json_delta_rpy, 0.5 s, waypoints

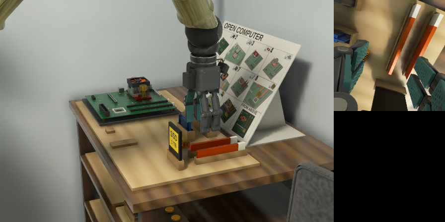R 696 -399 98, 0 0 -100, -42 -91 -1, 70. Camera -215 -1077 544, 71 62 -35, 66 -76 -1

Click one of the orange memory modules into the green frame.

{"arm": {"position": {"x": -7.3, "y": -14.0, "z": -12.0}, "rotation": {"roll": -0.5, "pitch": 0.3, "yaw": -2.7}}}
